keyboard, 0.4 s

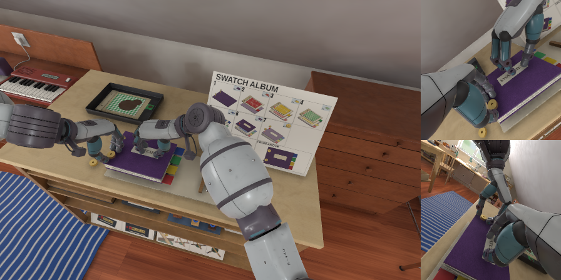R -160 573 415, -28 96 7, -93 -29 24, 26, tips 21 35 153, 30 81 154, 6 81 154. L -288 579 405, 1 100 -1, -37 -1 -93, 29, tips 21 -34 153, 34 -83 154, 9 -83 154. Base. Camera 672, 6 77 64, 100 -7 0

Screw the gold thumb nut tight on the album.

R> z5 L> r1 w1 q39 x9 thumb 0 -6 0 index 0 6 0 middle 0 6 0
